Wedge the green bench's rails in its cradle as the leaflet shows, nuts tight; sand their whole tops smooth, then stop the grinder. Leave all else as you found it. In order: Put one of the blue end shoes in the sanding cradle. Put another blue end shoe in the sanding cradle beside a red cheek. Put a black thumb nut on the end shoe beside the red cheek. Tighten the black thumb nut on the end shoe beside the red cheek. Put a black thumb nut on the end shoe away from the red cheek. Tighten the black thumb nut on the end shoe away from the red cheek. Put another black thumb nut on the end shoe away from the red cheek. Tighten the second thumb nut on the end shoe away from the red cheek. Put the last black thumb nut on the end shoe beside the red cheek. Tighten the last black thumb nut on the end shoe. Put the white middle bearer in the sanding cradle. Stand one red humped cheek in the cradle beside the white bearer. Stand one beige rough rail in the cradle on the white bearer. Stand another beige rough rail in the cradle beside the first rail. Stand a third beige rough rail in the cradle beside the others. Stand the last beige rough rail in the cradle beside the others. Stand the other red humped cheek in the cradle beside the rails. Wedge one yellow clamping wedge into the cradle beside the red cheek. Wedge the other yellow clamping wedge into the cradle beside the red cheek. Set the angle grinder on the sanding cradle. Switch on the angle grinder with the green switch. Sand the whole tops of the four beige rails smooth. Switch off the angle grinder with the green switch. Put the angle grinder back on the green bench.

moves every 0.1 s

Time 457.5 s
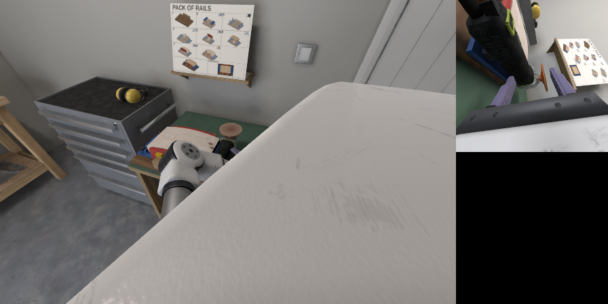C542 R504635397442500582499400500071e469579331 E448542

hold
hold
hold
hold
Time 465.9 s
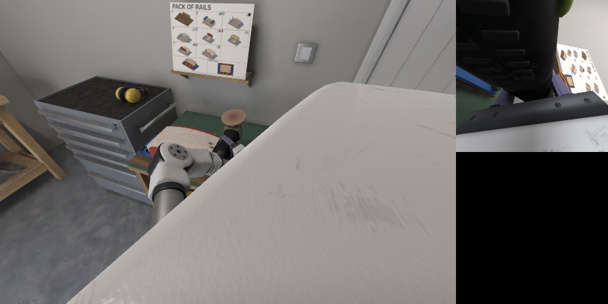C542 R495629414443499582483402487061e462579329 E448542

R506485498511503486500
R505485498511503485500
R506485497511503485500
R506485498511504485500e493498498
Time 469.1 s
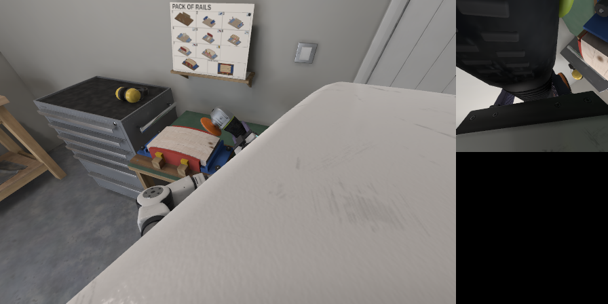C542 R510614421473491596440579491061e449610318 E448542

R494503504507504485500e496513492
R494504504507504484500e496513492
R493504504506503484500e497513492
R495505503506503485500e498513492
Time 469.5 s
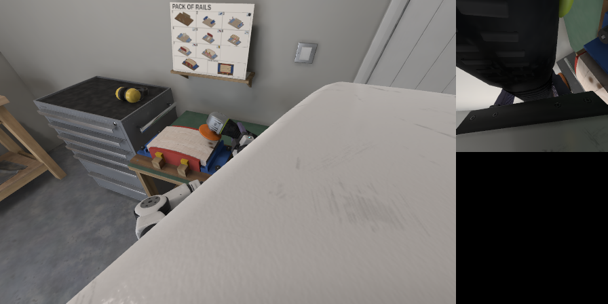C542 R508618423477489597462592501061e447616315 E448542

R494509503505503487500e498512492
R493513503504502491500e498511492
R494508501503500496500e500506496
hold
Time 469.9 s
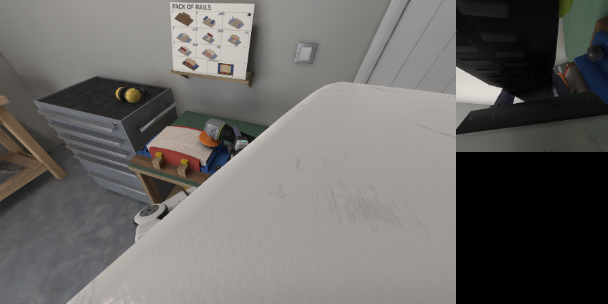C542 R505624424479488597477597507061e446621311 E448542

hold
hold
hold
hold
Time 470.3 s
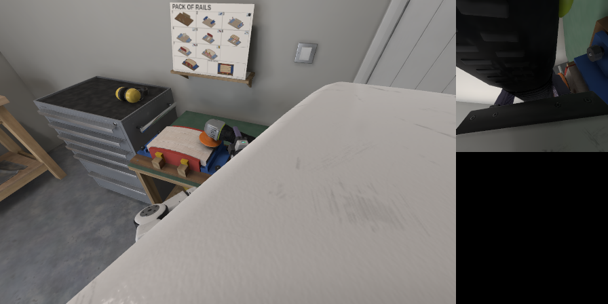C542 R505624424479488597477597507061e446621312 E448542

R500494499
R500493499
hold
hold
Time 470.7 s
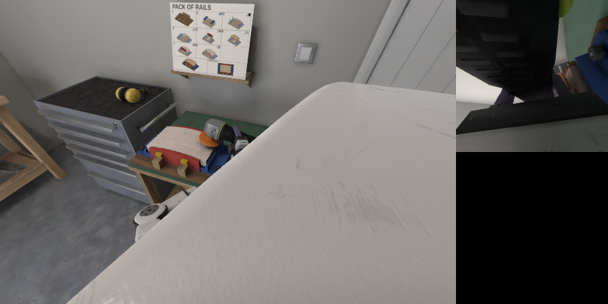C542 R505623424479488597477597507061e446621312 E448542

R500496499500500500500
hold
R500495500501499501500
hold
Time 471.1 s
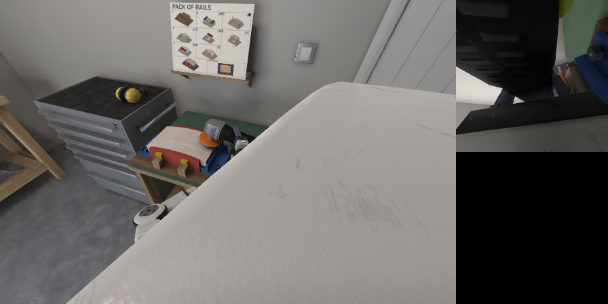C542 R505623424479489597477597506061e446621312 E448542

hold
hold
hold
hold
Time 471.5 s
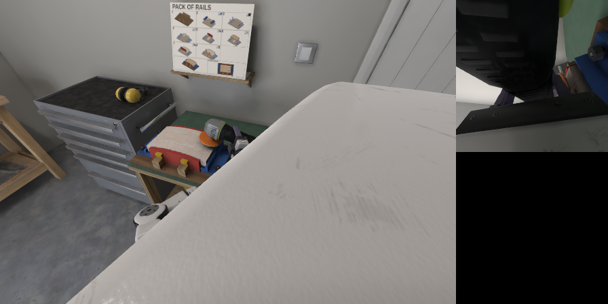C542 R505623424479489597477597507061e446621312 E448542

hold
hold
hold
hold
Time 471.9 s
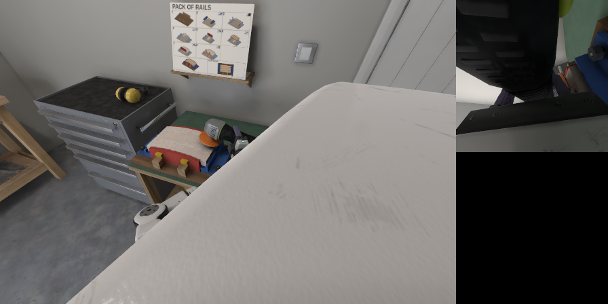C542 R505623424479489597477597507061e446621312 E448542

hold
hold
R499500499500500500500
R500505499
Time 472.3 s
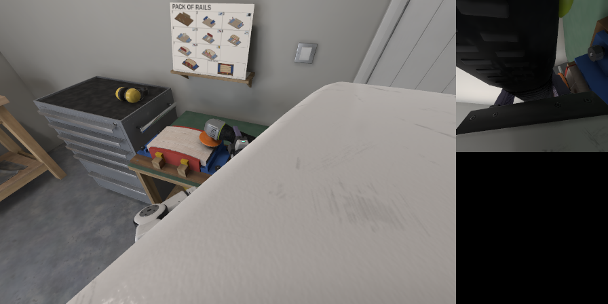C542 R505624424479489597478597506061e446621311 E448542

R500507499500499500500
R500506499500499500500
R500505499500500499500
R500504500500500500500
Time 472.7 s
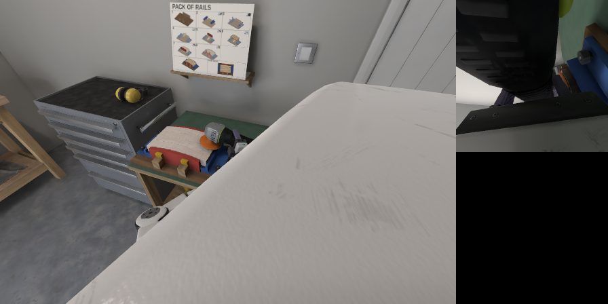C542 R505628424479491597480598505061e447623311 E448542

hold
R500499499
hold
hold
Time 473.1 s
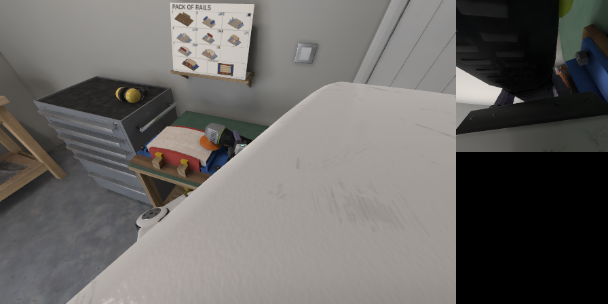C542 R505629424479489597478597506061e447624311 E448542

hold
hold
hold
hold
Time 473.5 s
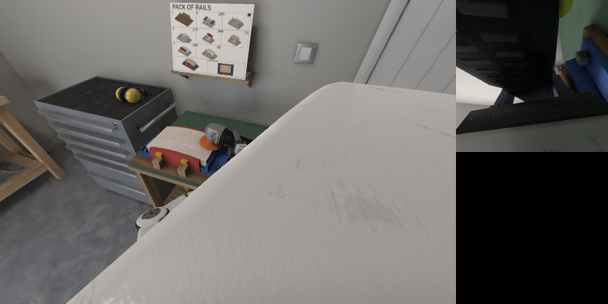C542 R505629424479489597478597506061e447624311 E448542

hold
hold
hold
hold
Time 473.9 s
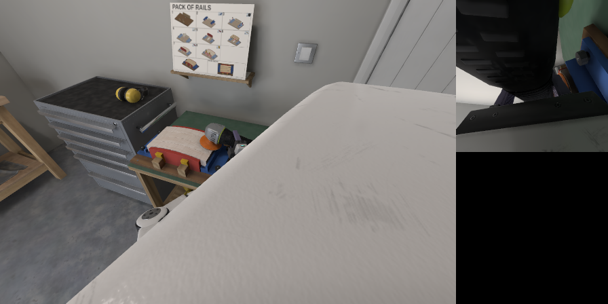C542 R505629424479489597478597506061e447624311 E448542

hold
hold
hold
hold
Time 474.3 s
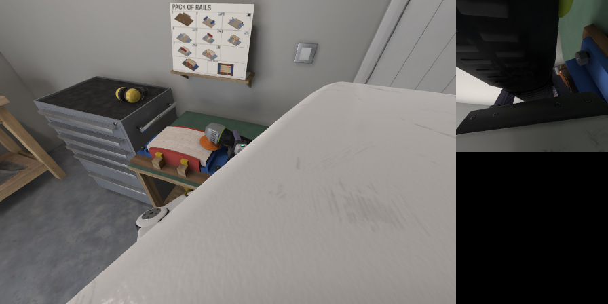C542 R505629424479489597478597506061e447624311 E448542

hold
hold
R499497501
R497496502
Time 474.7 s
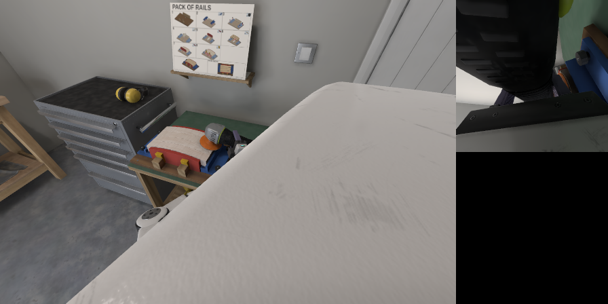C542 R505629424479489597478597506061e447624311 E448542

R495495502499499498500
R492495502
R490494502499499498500
R489494503499499498500
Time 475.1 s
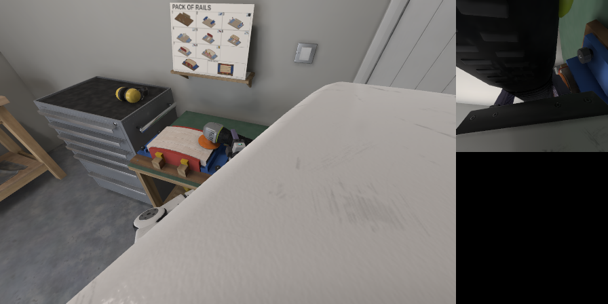C542 R502628425480490597480598506061e445623310 E448542

R489493504499499498500
R489493504499499498500e494495500
R488494503499498498500e495495500
R489494503499498498500e495496499
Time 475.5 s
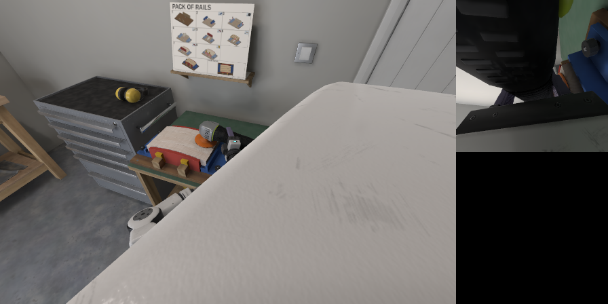C542 R497627427479492598483598505061e442622309 E448542

R490494503499499497500e496497499
R490494503498499497500e494497498
R490494503498499497500e494496498
R489494504498499497500
